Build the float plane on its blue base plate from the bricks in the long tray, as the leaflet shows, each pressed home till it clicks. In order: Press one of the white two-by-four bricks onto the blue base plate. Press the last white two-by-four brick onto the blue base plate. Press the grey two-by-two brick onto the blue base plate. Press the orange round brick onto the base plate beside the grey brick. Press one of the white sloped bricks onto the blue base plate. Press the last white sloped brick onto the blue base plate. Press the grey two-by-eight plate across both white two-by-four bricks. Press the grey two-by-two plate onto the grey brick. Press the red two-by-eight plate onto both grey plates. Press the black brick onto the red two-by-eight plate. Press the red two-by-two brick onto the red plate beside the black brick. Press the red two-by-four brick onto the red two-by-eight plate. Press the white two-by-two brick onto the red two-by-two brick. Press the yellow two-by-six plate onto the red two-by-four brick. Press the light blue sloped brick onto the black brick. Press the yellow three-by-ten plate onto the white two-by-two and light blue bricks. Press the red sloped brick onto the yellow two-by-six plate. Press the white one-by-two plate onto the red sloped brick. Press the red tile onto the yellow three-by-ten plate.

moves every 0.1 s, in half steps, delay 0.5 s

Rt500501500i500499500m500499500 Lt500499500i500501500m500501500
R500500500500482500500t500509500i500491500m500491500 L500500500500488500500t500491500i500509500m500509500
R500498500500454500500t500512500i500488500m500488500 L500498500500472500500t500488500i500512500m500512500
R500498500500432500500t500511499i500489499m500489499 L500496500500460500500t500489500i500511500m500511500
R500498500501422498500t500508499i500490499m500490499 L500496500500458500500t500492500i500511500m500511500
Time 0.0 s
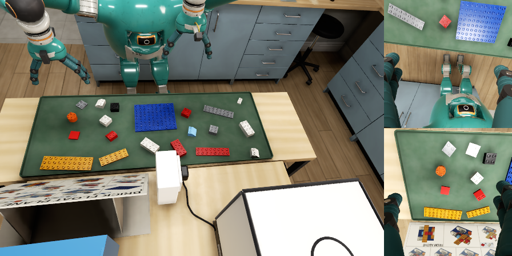C557 R417642379499600499598501522126t500425646i512574647m488574647e366602430 L513627404500600500402500479126t500575645i512426647m488426647e559592458

R500498500501422498500t500506500i500489500m500489500 L500498500500468500500t500494500i500511500m500511500
R500498500500426500500t500506500i500488500m500488500e500502500 Lt500494500i500511500m500511500
R500498500500446500500t500506500i500488500m500488500 Lt500494500i500511500m500511500
R500498500500476500500t500507500i500488500m500488500 Lt500493500i500511500m500511500
Rt500508500i500488500m500488500 L500498500500500500500t500492500i500511500m500511500
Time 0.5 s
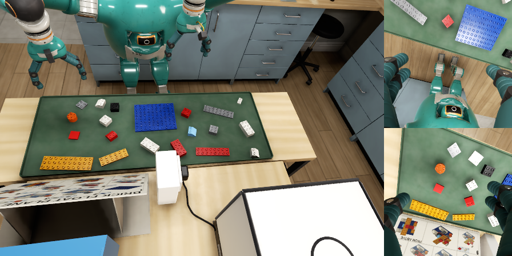C557 R417642379500600500579500562103t500439645i512559647m488559647e365604429 L513626404500600500411500455104t500561646i512440647m488440647e558591459

Rt500509500i500488500m500488500 Lt500492500i500511500m500511500
Rt500509500i500488500m500488500 Lt500491500i500512500m500512500
Rt500509500i500495500m500495500 Lt500491500i500511500m500511500
Rt500509500i500495500m500495500 Lt500491500i500505500m500505500
Rt500511500 Lt500489500i500504500m500504500
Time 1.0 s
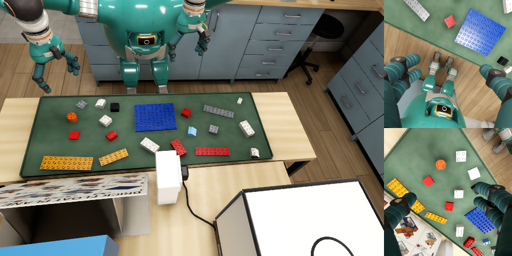C557 R417641379500600500550500587075t500449646i512541647m488541647e366604428 L513626404500600500414500449077t500551646i512458647m488458647e558591459

Rt500503500 Lt500492500i500501500m500501500 B504502498
Rt500513497i500488497m500488497 Lt500492498i500508498m500508498 B516506491
R503502497t500505500i500499500m500499500 Lt500496500i500501500m500501500 B530512483
Rt500513497i500492498m500492498 Lt500491498i500506499m500506499 B538515478
Rt500499501i500505501m500505501 L505506491t500499500i500497500m500497500 B536514480
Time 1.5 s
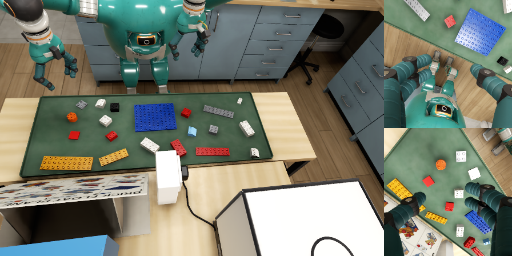C557 R417642379500600500550500587050t500463646i512530647m488530647e365604428 L513626404500600500414500449051t500538646i512470647m488470647e558591459

Ri500504501m500504501 B525509487
hold
hold
hold
hold
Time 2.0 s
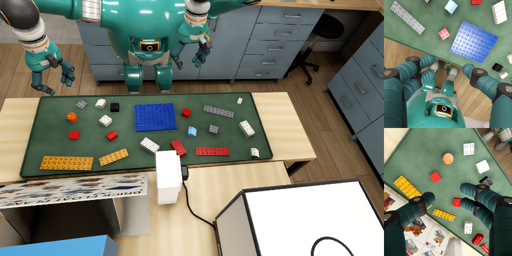C557 R418642368500600500555500584031t500475644i512523645m488523645e369604421 L515627387500600500411500454035t500527645i512475646m488475646e563591440

hold
hold
hold
R520508498 L518512499
R542520490 L539528496
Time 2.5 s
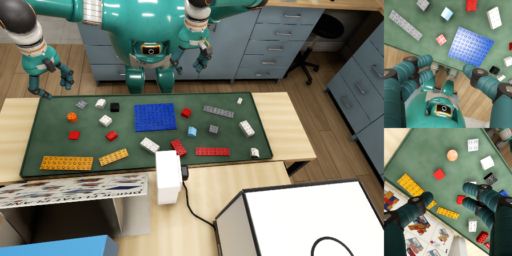C557 R417642367500600500556500583040t500471645i512528647m488528647e369604420 L514626386500600500411500455041t500530645i512471646m488471646e563591438

R565530483 L563544492
R578536480 L577552490
R587540480 L587560490
R593542480 L593564490
R596546477e573502461 L596566490e554534525
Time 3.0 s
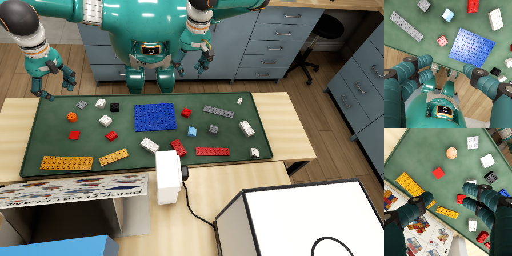C557 R422644366500600500556500583040t500471645i512528647m488528647e372604418 L518629385500600500411500455041t500530645i512471646m488471646e567592438

R597546475 L596568490e550532527
R598544476 L593566490e545534524
R597544478 L593566490e542536524
R596546477 L596566490e537534522
R593544477 L594566488
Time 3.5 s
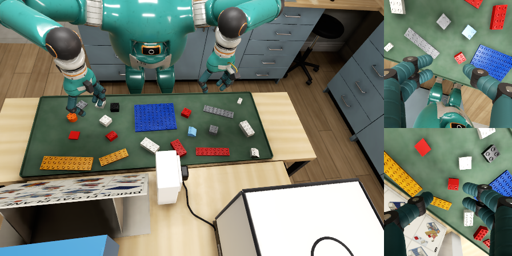C557 R445654360500600500556500583040t500471645i512528647m488528647e388605407 L542645382500600500411500455041t500530645i512471646m488471646e583602443

R586540479 L587560490
R579536481 L577554493
R565530486 L562542493
R550522489497500500500 L545532495
R526512493 L525516497
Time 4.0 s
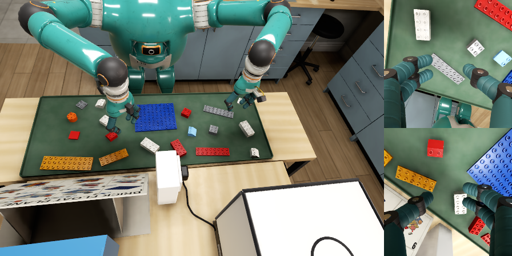C557 R471667354500600501556500583040t500471645i512528647m488528647e412610399 L567663379500600500411500455041t500530645i512471646m488471646e593611449

hold
hold
R497500500
hold
hold
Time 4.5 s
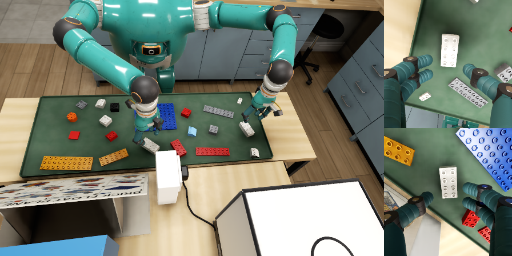C557 R487674351499600500556500583040t500471645i512528647m488528647e428617397 L582674378500600500411500455041t500530645i512471646m488471646e597617451

R499518502500498500500 L495518496501502498500
R499536502500496500500 L491536492
R497550500 L492552494
R500554500 L498556499500502500500e503512497
R500546500 L502548501e501506498
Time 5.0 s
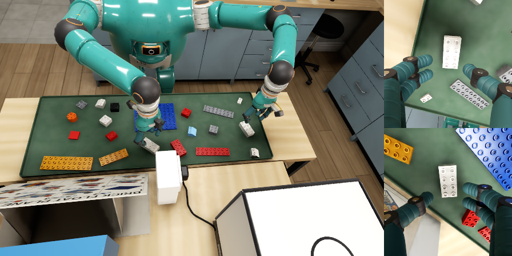C557 R487674351500600500556500583040t500471645i512528647m488528647e428617397 L582673378500600500411500455041t500530645i512471646m488471646e597617451

R502530501 L500532500e501506498
R500514500 L500516500
R499506502 L500506500
hold
R500500500
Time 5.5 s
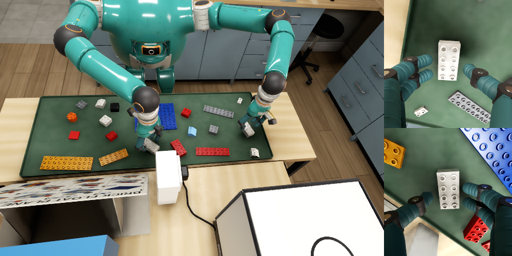C557 R486685351500600500554500584040t500471645i512528647m488528647e427622395 L581685377501600500410501457041t500530645i512471646m488471646e597619449

Rt500504500i500496500m500496500 Lt500497500i500503500m500503500
Ri500495500m500495500 Lt500496500i500504500m500504500
R502502501t500505500i500495500m500495500 L500502500t500496500i500504500m500504500
Rt500505500i500495500m500495500 Lt500496500i500504500m500504500
R500500500t500504500i500495500m500495500 Lt500496500i500504500m500504500
Rt500499500i500498500m500498500 Lt500496500i500504500m500504500
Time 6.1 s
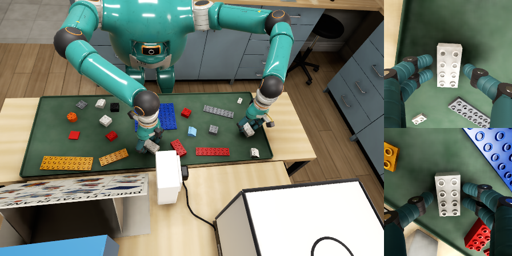C557 R486687351500600500554500584039t500471645i512528647m488528647e426622395 L581688377501600500410501457040t500529645i512472646m488472646e597620449

Rt500512496i500491497m500491497 Lt500499500i500504500m500504500
Rt500525489i500482493m500482493 Lt500495498i500504499m500504499
Rt500533483i500476489m500475489 Lt500482493i500513496m500513496
R500498500498498499500i500476490 L497496500500502500500t500471486i500522491m500522491
R496490502498492499500i500475490m500475490 L489482501500518500500t500469484i500524490m500524490
R490480502500486500500t500531485 L475466506500538500500i500525490m500525490
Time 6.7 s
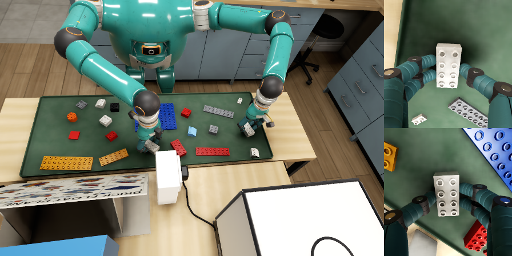C557 R486688351500600500554500584029t500475646i512522647m488522647e426622395 L581688377501600500410501457029t500523645i512477646m488477646e597620449

R481476505500482500500 L446462510500548500500t500470485
R471476507500480500500 L415466516500550500500
R460478511500478500500 L390474519500552500500
R450480514502478501500 L377482522502556501500e473480473
R441482516502478501500 L374492522502560501500e466480465
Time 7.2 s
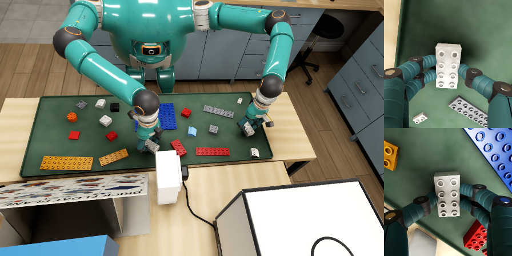C557 R486686351500600499551501586025t500479644i512521646m488521646e425621395 L579685377501600500406501465025t500520644i512478646m488478646e597619449

R434484519500476500500 L372498523502562501500e461486459
R428488519500476500500 L373500524502562501500e457490455
R427492521501476498500 L373500524500562500500e449492451
R427492521503476500500 L373500521499564502500e440490450
R428494519502476501500 L374502522502562501500e435494447
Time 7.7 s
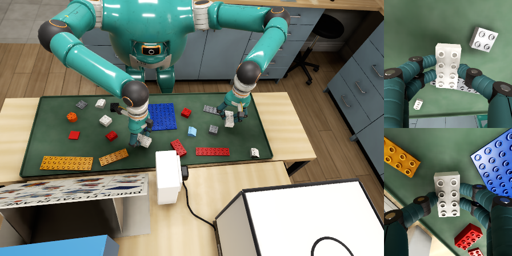C557 R476680354500600499533501594025t500479644i512521646m488521646e412617396 L553678382501600500401501514025t500520644i512478646m488478646e591615444

R434496519500476500500 L373500524502560501500e425494447
R439498518500478500500 L374504522502556501500e420500449
R446498516502480501500 L381510520500554503500e418502455
R453498514502480501500 L393516519500552503500
R460498511502480501500 L414516518500548500500
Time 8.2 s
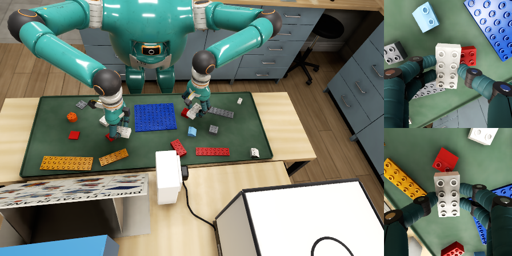C557 R456677359500600500511500599025t500479644i512521646m488521646e392615401 L519678388501600500426501567025t500520644i512478646m488478646e577612431

R468498508500482500500 L436514513500544500500
R483500505500490500500 L467510506500528500500
R496500502
L501500498500500503500
R500500500
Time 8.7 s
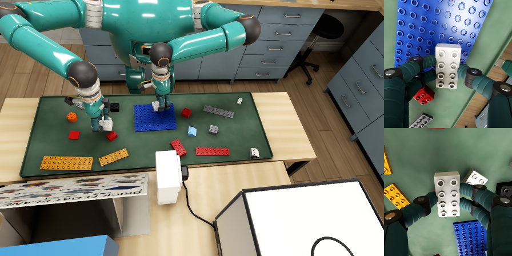C557 R441677364500600500491500600025t500479644i512521646m488521646e379615406 L487681394500600500469500595025t500520644i512478646m488478646e555613419

L502502501t500471486i500526489m500526489
L503510505496500499500
L505518507490498500500
L503512505
L502504501497500500500
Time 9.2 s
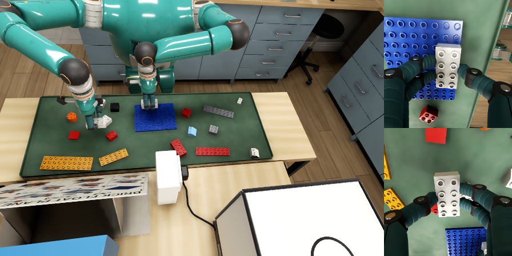C557 R438677364500600500485500599025t500479644i512521646m488521646e377616407 L481682395500600500485500599025t500520644i512478646m488478646e552615417

hold
hold
R500500500500498500500 L502504501
L502508501
L499506502
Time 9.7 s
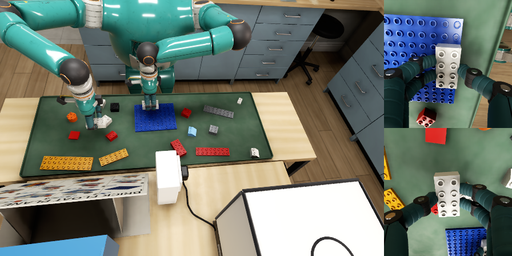C557 R438677364500600500485500599025t500479644i512521646m488521646e377616407 L482685396500600496484504599025t500520644i512478646m488478646e553615418

L496504502
L494504501
L496504499
L498504496
Rt500530486i500474489m500474489 L501504496
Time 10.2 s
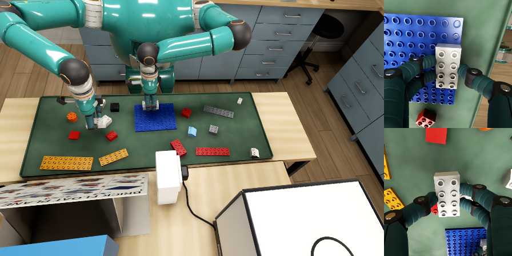C557 R438677364500600500484500599025t500479644i512521646m488521646e377616407 L482686396500600496484504599025t500520644i512478646m488478646e554615417

L501504498
L503506500
L500512500
L498520499
L498532499
L500540500t500470485i500524491m500524491
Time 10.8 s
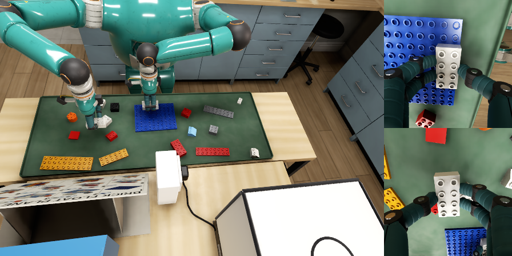C557 R438677365500600500484500599025t500479644i512521646m488521646e377616407 L482686396500600496484504599025t500521644i512479646m488479646e553615417

L500536500e494508495
L500532500e494508495
L501518498
L501504498504502498500
L500502500
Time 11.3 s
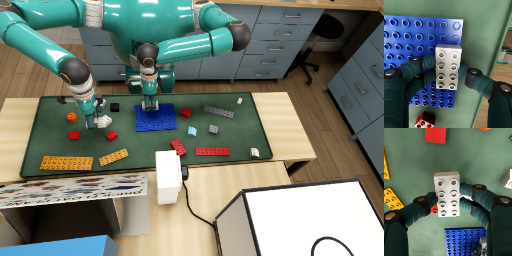C557 R438676365500600500484500599025t500479644i512521646m488521646e377616407 L482687396500600495484505599025t500521644i512479645m488479645e553616417

hold
hold
hold
L500502500t500477490i500519494m500519494
Lt500492497i500507498m500507498
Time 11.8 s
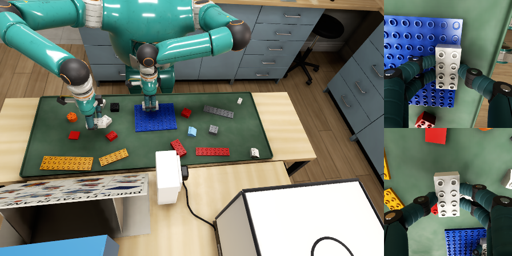C557 R438677364500600500484500599025t500479644i512521646m488521646e377616407 L482687396500600496485504599025t500521644i512478646m488479645e553615417

L500500500t500501500i500499500m500499500
R503500500 L500494500t500502500i500498500m500498500
R514500501 L500474500500496500500t500503500i500497500m500497500
R529502505 L508454496500492500500i500497500m500497500
R545502508 L541456484502478501500t500502500
R557504509e542490483 L577470472502462501500t500503500i500498500m500498500
R568504511503500500500 L603488462503452500500t500503501i500498500m500498500e569494532
R575504512 L613496458503450500500t500503501e571496536
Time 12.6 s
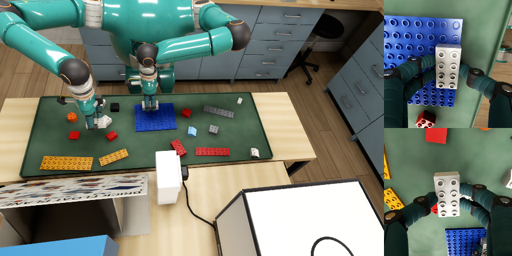C557 R439677364500600500484500599025t500479644i512521646m488521646e378615407 L482685396501600496484504599031t500524644i512476646m488476646e553614418

R581506514 L618500456502446501500
R586506515 L618502456502442501500t500502501
R586510515 L616504457501442498500
R580510513502500501500 L615502456501444498500t500501500
R571512511 L608502458500446500500
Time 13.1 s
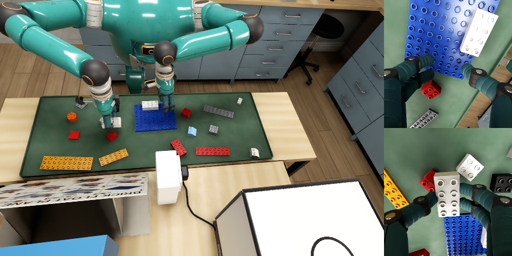C557 R455678367500600501484499599025t500479644i512521646m488521646e390614402 L502678389501600498452502588038t500528645i512472646m488473646e567611425

R564512510 L600502462500448500500m500499501e530506524
R552510509501500498500 L581502470500452500500e521502519
R541508507 L558500479500458500500e511502509
R523506503 L532500489500476500500e506502505
L511502496500492500500
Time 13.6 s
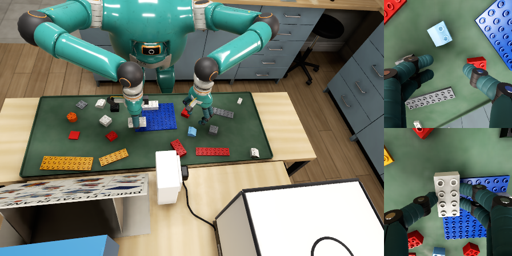C557 R477680371499600502484498599025t500479644i512521646m488521646e408615397 L533678377500600500414501551040t500530645i512472646m488472646e582615433

hold
L497500500
R500500500
hold
R500506500 L499510502
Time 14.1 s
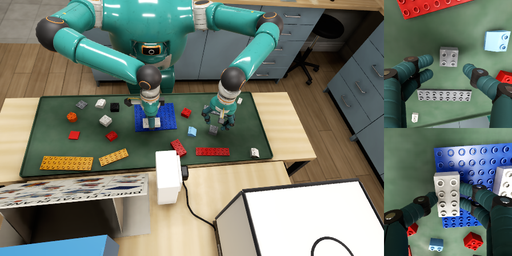C557 R486682372500600503484497599025t500479644i512521646m488521646e416617396 L547679372500600500403500524041t500530645i512472646m488471647e585616436

R502516501499498502500 L497532500
R502518501 L497544500
R502510501497500500500 L500542500
L500528500
R500498500500500500500 L499512502
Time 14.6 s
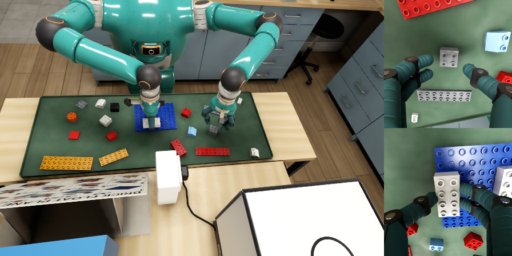C557 R486682372500600503484497599025t500479644i512521646m488521646e416617396 L546679372500600500403500524041t500530645i512472646m488471647e585616436

R500498500
L500500500
hold
R500502500 Lt500495500i500504500m500506499
R497506500 L501500498
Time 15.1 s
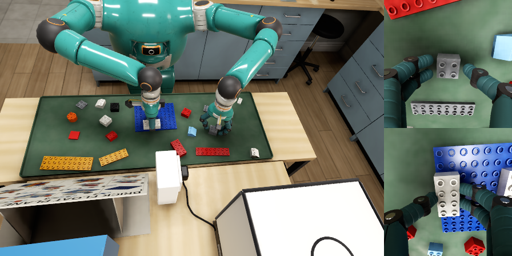C557 R486685372499600501483499599025t500479644i512521646m488521646e416617396 L546688372500600500403500524041t500530645i512472646m488471647e586619435

R498508499 Lt500495500
R501504496 Lt500495500i500504500m500504500
R504502498 Lt500495500m500504500
R504502501 Lt500501500i500504500m500501500
R502504504 Lt500494498m500504499
R499504504 Lt500481493i500513496m500514496
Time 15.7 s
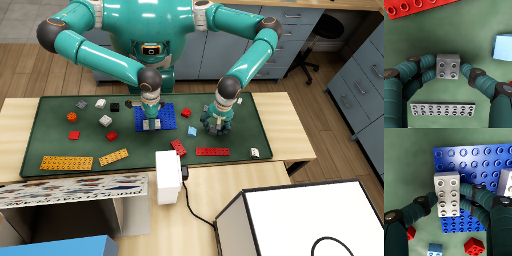C557 R486685373499600501483498599025t500479644i512521646m488521646e416618396 L546688372500600500403500524032t500525645i512475646m488476646e586619435

R497504503 Lt500470486i500521492m500522492
R496502499 Lt500468484i500524490m500525490
R496508499 Li500526489m500526489
R498514499
R498524499
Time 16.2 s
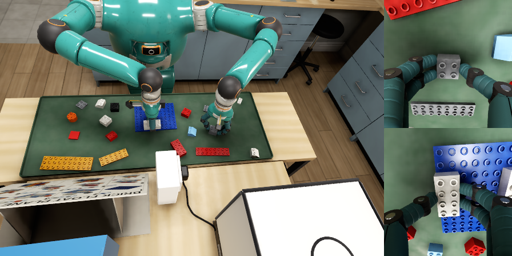C557 R486685373499600501483499599025t500479644i512521646m488521646e417618396 L546688372500600500403500524027t500522645i512478646m488478646e586619435

R498536499
R498540499t500531485i500475490m500475490
hold
R498526499
R498510499e500494503
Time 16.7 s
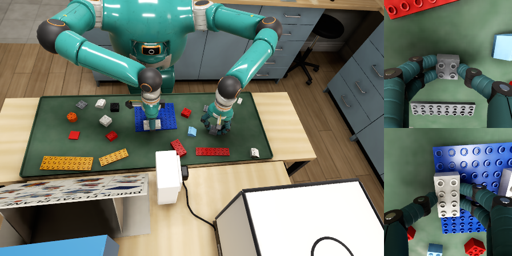C557 R486686373500600501483499599025t500479644i512521646m488521646e416618396 L546688372500600500403500524025t500520645i512478646m488478646e586619435

R498504499e503492503
R498504499 L501500498
hold
hold
R498502499t500516494i500487496m500487496 L497490500501510498500
Rt500499500i500499500m500499500 L494480501501522498500
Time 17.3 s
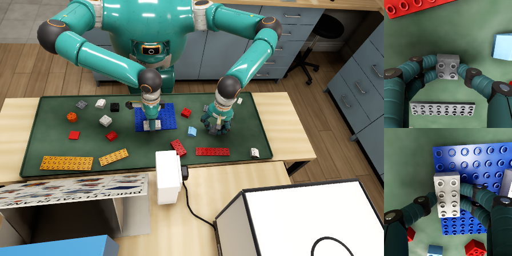C557 R486686373499600501483498599025t500479644i512521646m488521646e417617396 L546688372500600500403500524025t500520645i512478646m488478646e586619435

R498500499t500499500i500501500m500501500 L489476504500528500500
R498496499t500498500i500502500m500502500 L485476506500530500500
R498476499500502500500t500497500i500503500m500503500 L474474510500530500500
R494456501t500497500i500503500m500504500 L463474511500532500500
R462456503500508500500i500504500 L453478516502534501500e485482496
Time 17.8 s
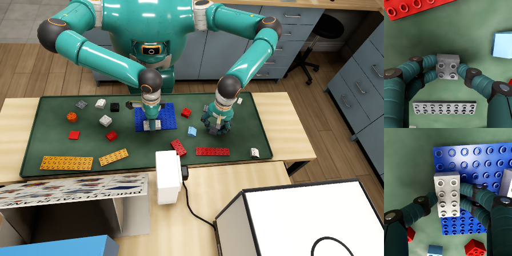C557 R486686373499600502483498599027t500478644i512522646m488522646e417617396 L546686372501600501405501531025t500520645i512478646m488478646e585619435

R428470504500516500500t500498500m500503500 L447486521502534501500
R401484502500520500500t500498501 L441492522500534500500
R388494502500520500500t500498501 L437496521500536500500
R382502503500520500500t500498501i500501500m500501500 L437498521500536500500
R384502504500522500500 L437500524502536501500
